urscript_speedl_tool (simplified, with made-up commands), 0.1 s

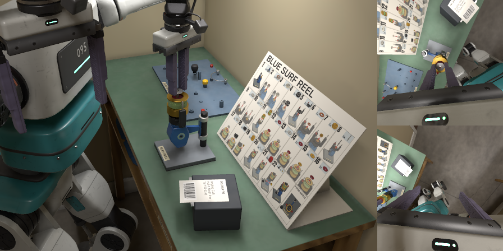R -199 353 560, 0 100 0, -78 0 -63, 128. L -22 531 955, 0 100 1, -66 0 -75, 28. Base. Camera 757, 1 56 83, 100 -1 0

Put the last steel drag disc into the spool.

right: speedl(in_tool([0.000, 0.000, 0.000, 0.00, 0.00, 0.00]), a=5)
right: rq_move(0)
left: speedl(in_tool([-0.003, -0.001, 0.020, 0.00, 0.00, 0.00]), a=5)
left: rq_move(252)
set_base([0.000, 0.000, 0.00])
